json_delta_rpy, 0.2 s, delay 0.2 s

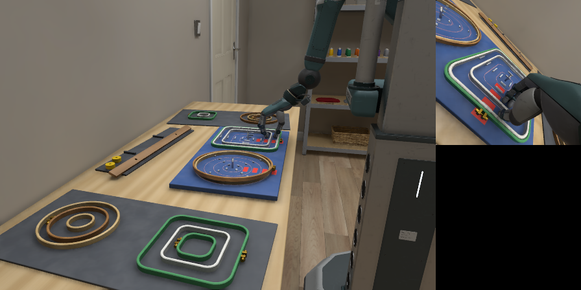R 11 451 31, -1 2 -100, -7 100 2, 15, tips 15 31 124, 21 61 126, 4 61 125. Base. Camera -1133 318 400, 90 26 -34, 28 -96 0

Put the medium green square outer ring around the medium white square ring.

{"arm": {"position": {"x": 0.9, "y": -0.6, "z": 23.1}, "grip": 0.14, "thumb": {"thumb_x": -1.0, "thumb_y": 1.7, "thumb_z": 0.0}}}
